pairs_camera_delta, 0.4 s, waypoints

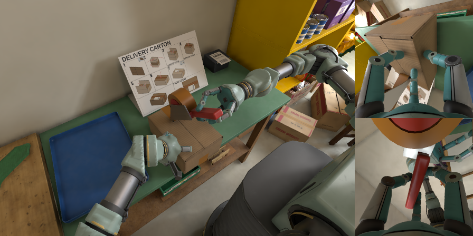R 75 -19 576, -86 42 -28, 45 89 -2, 48, tips 0 -10 146, 31 15 145, -38 36 146. L 3 113 698, 36 12 92, -47 88 7, 50, tips 0 32 147, 27 -17 146, -30 -17 147. Base. Camera 733, -2 -63 -78

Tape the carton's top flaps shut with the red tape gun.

R: position x=+0 y=+2 z=+3 rotation rx=-1.3 ry=+1.0 rz=-0.7 grip=-15 thumb thumb_x=+0 thumb_y=+19 thumb_z=-11 index index_x=-1 index_y=-4 index_z=-1 middle middle_x=-8 middle_y=-17 middle_z=+0 | L: position x=-20 y=-17 z=+27 rotation rx=-1.6 ry=-0.4 rz=+0.3 grip=-1 thumb thumb_x=+0 thumb_y=-1 thumb_z=-1 index index_x=+5 index_y=+8 index_z=+1 middle middle_x=+0 middle_y=+7 middle_z=+0 | base forward=-27 left=-1 turn_left=+0.0
